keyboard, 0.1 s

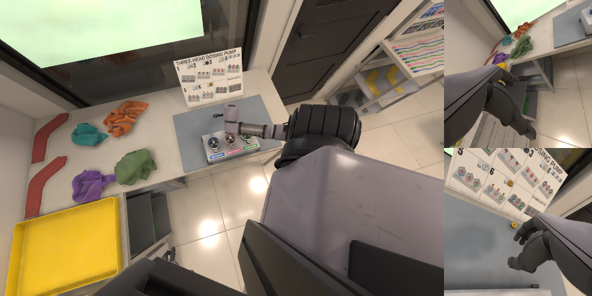R 37 820 486, 1 100 -1, 6 1 100, 37, tips 15 21 124, 23 73 125, 5 73 125, -11 40 66, -27 38 59. L -164 709 -249, 0 100 0, 78 0 -63, 96, tips 15 12 123, 26 -105 124, 5 -106 125, -16 -106 122, -40 -102 103. Base. Camera 1732, 0 95 31, 100 0 0

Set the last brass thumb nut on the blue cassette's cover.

R> a1 f8 w19 q4
